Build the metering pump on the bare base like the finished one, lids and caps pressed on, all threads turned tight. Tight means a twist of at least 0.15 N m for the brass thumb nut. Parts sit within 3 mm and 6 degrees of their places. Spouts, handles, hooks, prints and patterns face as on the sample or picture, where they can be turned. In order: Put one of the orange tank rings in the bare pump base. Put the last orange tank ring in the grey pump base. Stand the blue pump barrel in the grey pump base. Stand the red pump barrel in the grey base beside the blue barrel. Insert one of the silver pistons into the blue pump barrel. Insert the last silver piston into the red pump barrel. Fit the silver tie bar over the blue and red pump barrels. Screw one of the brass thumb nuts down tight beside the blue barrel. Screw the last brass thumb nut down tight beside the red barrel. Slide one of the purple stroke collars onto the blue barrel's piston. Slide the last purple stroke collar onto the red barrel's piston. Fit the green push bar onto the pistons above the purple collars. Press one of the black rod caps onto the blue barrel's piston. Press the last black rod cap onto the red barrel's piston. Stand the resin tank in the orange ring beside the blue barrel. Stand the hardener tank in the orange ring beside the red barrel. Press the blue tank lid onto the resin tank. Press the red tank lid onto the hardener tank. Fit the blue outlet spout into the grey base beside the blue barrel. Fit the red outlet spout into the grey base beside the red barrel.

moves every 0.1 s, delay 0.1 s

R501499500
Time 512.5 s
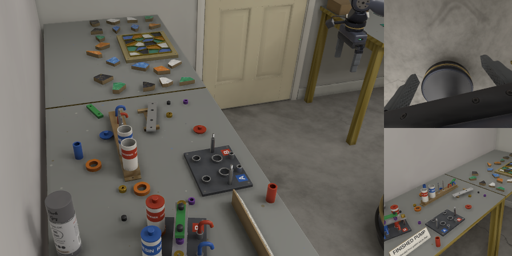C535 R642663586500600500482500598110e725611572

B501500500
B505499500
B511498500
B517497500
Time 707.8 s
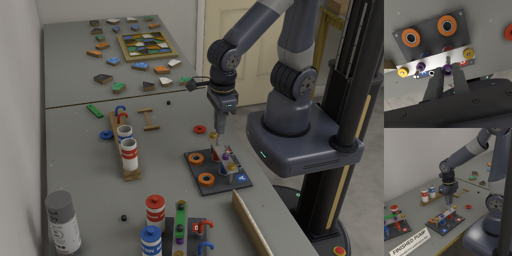C535 R525673490500600499469501595018e576557525

R500511501
R500509500
R500507500
R500506500
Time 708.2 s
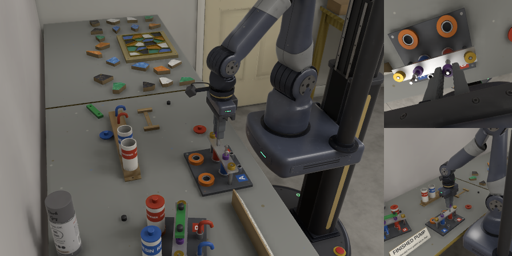C535 R525678490500600499469501595018e572557523

R500503501
hold
hold
hold
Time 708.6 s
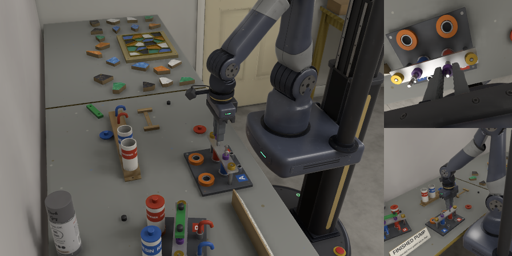C535 R525678490500600499469501595018e572557522

R500507500
R500514500
R501514501
R501510501
hold
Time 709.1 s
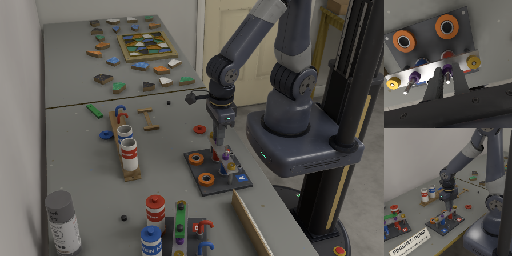C535 R525683490500600499469501595018e567558519

R500501501500500500510
hold
R500500500
R500500500
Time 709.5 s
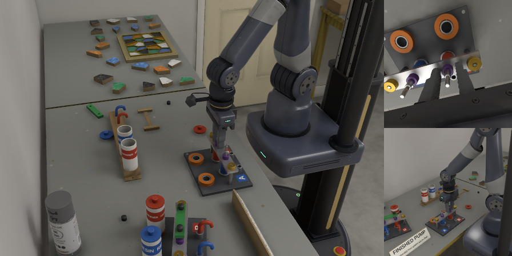C535 R525684490500600500469501595028e567558519

hold
hold
R500492501
R500483501
R500472500
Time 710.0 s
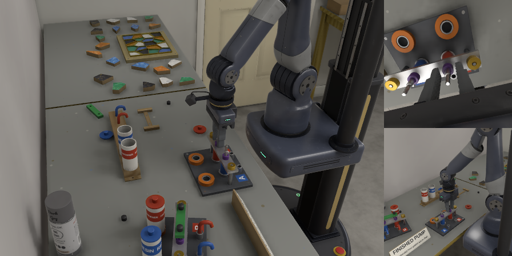C535 R525681490500600499469501595028e570558521

R499467501
R493471505500502500500
R485481511500505500500
R473494518500509500500
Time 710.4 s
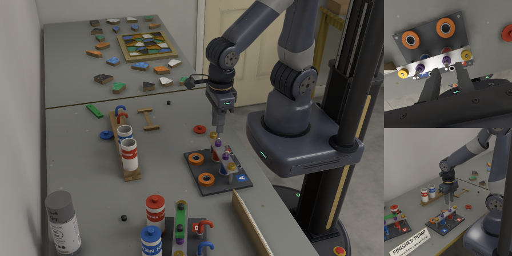C535 R522669492500600499473501596028e577557526

R464503524500512500506
R458507527500513500500
R456507529500514500500
R455508530501514500500
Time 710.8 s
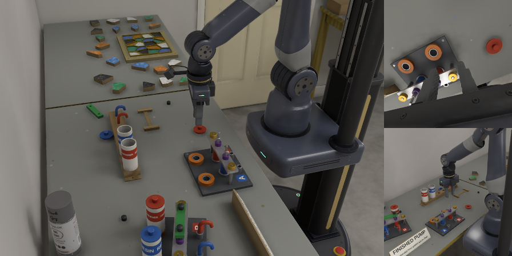C535 R505671503500600499492501600034e566558524

R456508530501514500500
R456507529501514500500
R456507529500515501500
R455508529500515501500
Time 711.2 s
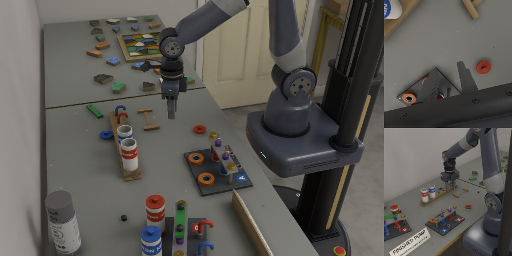C535 R485674515501600499513501599034e550563525

R456508530501514501500
R456507529501514500500
R456507529500514500500
R456507529500515501500
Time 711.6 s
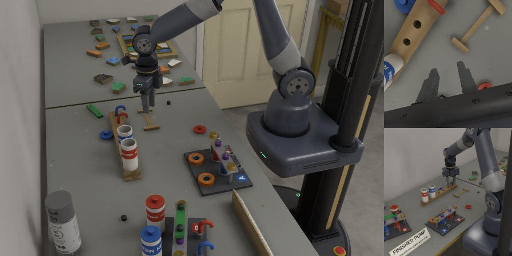C535 R465678527501600499534500594034e534570529

R457507529501514501500
R457507529501514501500
R458507528500514500500
R461507526500515500500
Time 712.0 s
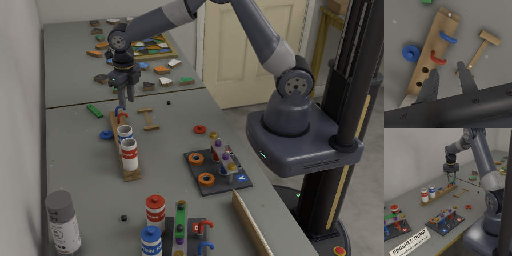C535 R446681539501600500554500584034e520582534

R464509524500515501500
R465513523501512501500
R465517523501509501500
R465522523500509501500
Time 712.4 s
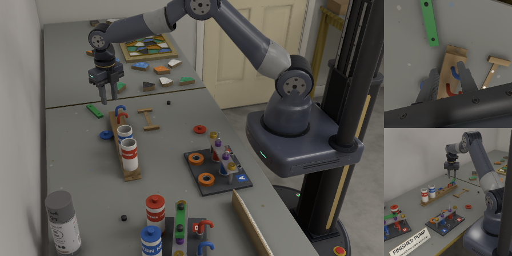C535 R430686549500600500568500573034e508596539

R466525523500510500500
R474521518500509500500
R482514512500506501500
R491505506
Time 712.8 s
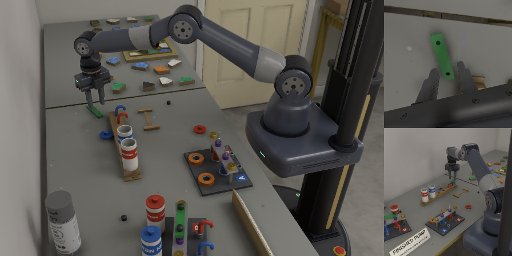C535 R417696557501600500577500564034e498615544

hold
hold
hold
hold
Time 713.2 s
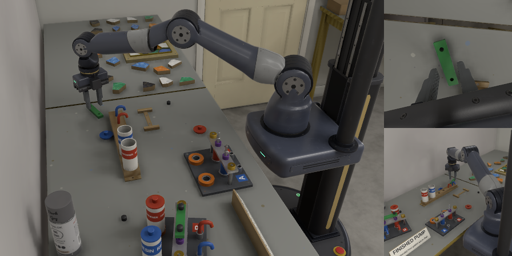C535 R417696557500600500577500564034e498616544

hold
hold
R501499499
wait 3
R500505500
R499510501
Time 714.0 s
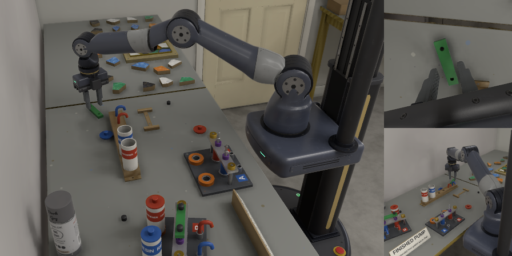C535 R417698557500600500577500564034e498617544

R500513501
R501511500
R501507500
hold
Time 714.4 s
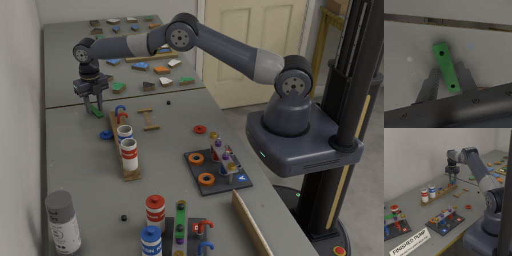C535 R417702557500600500577500564034e497620544

hold
R501499500500501500480
hold
hold
hold
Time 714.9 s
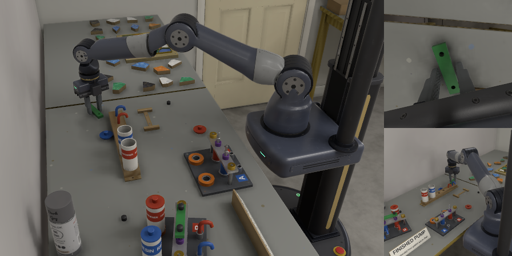C535 R417702557500600500578500563020e497620544

hold
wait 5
R501495500
R500491500
R500485500
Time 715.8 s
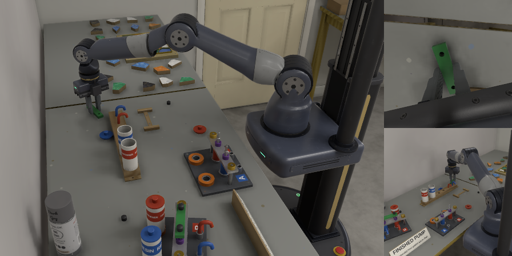C535 R417701557500600500578500563020e497619544

R502480499
R510471494
R519466487500501500500
R529467480500502500500
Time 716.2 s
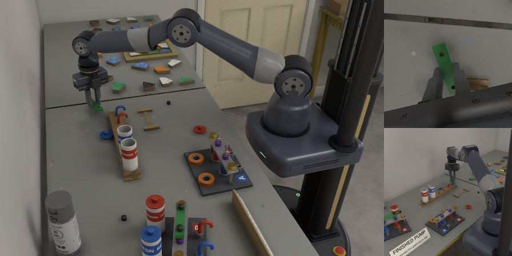C535 R421689555500600500578500563020e501608543

R536473474500503500500
R541481471500504500500
R543487470500505500500
R544491470500505499500
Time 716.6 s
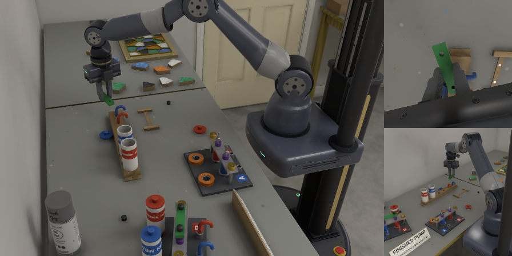C535 R435681545499600500581500559020e515587536

R544492470500505499500
R544493470500504499500
R544493470499504500500
R543493470499504500500
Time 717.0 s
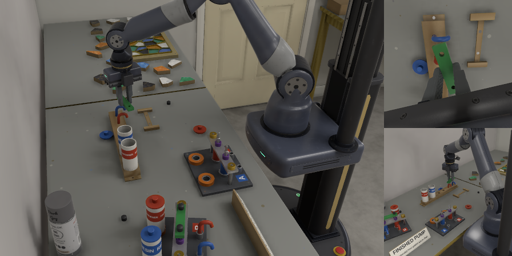C535 R457678530500600500585500552020e528574530

R544493470500504499500
R544493470500504499500
R542493471500505500500
R543492470499505500500
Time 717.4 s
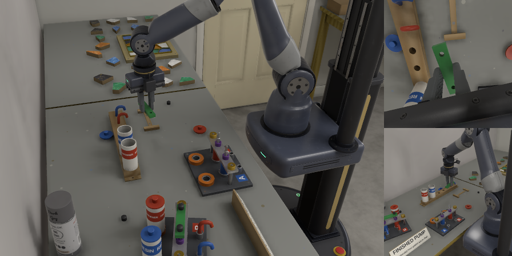C535 R473675519500600500588500547020e543566525

R543493470499504500500
R544493470500504499500
R543493470500504499500
R543493470499504499500
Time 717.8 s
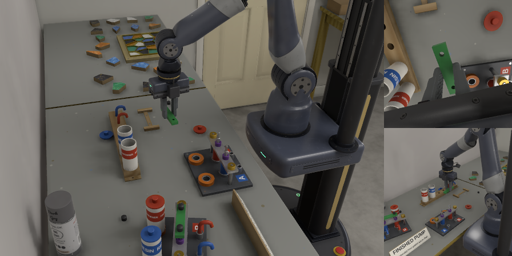C535 R492673506500600500591500541020e558560522

R544493470499504500500
R543493470500505500500
R543493470500506499500
R542495470499504499500
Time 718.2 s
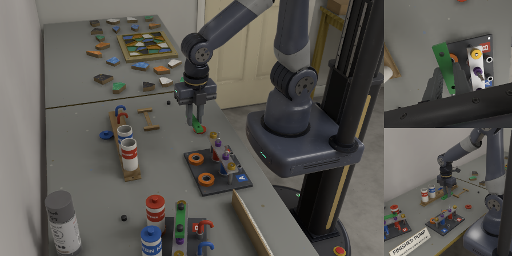C535 R512670494499600500594501535020e571557523

R540497472499503499500
R529503479
R517508488500502500500
R507506495
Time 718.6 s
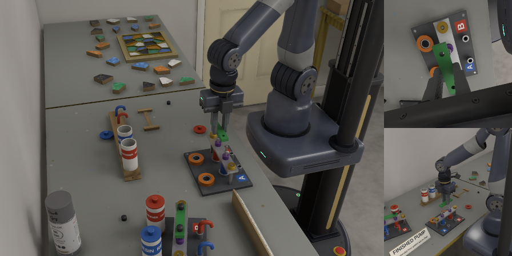C535 R527670484500600500595500531020e576557524

hold
hold
hold
R500500500
R500501500
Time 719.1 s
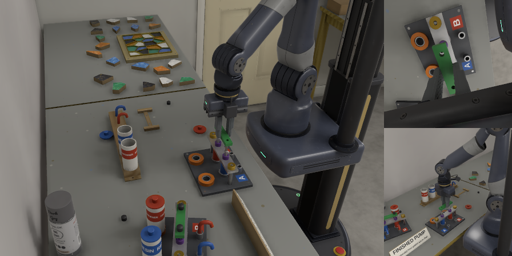C535 R528671483500600500595500530020e576557524

R499502500
R499504500500499500500
R499504500
R500504500
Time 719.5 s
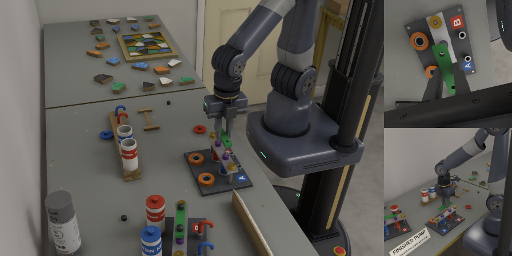C535 R527673483500600500595500531020e575557523

R500504501
R501505501
R500505501
R500504501
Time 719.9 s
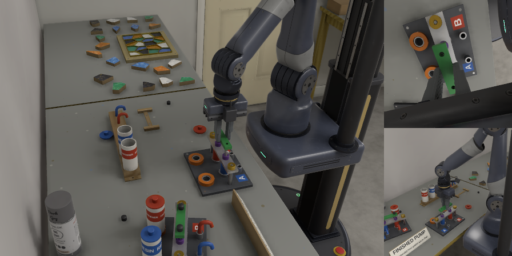C535 R528675483500600500595500531020e573557522

R500504501
R501504500
R501504500
R500503501
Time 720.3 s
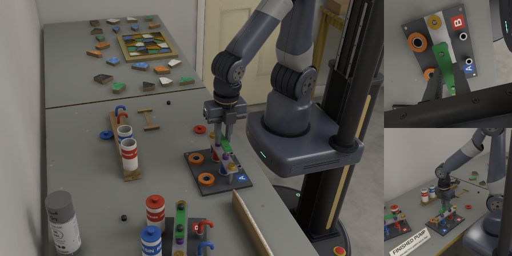C535 R528677483500600500595500531020e572557521

R500502501
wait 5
R500500501
hold
hold
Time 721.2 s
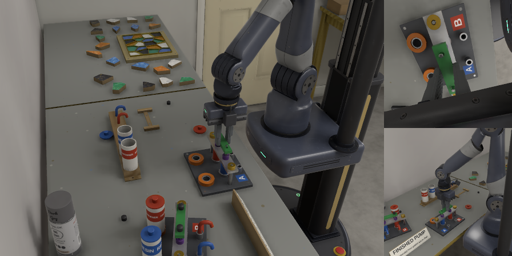C535 R528678483500600500595500531020e572558520

hold
R500500501500500500510
hold
hold
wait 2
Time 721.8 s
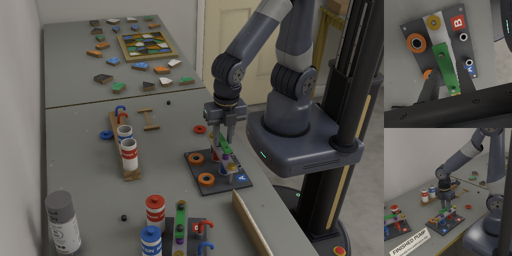C535 R528678483500600500595500531030e572558520

hold
R500491501
R498483500
R492480495500495500500
R486482489500490500500
R479491484500489500500
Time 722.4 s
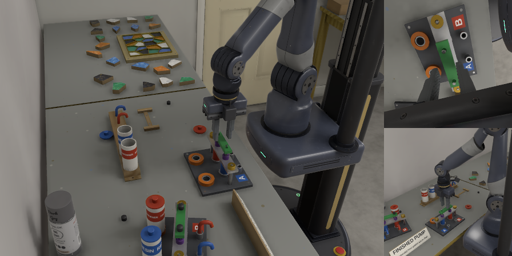C535 R525671481500600500593500536030e574557522

R475501482500489499497
R478504484500487499500
R483504487500485500500
R482506487499484501500
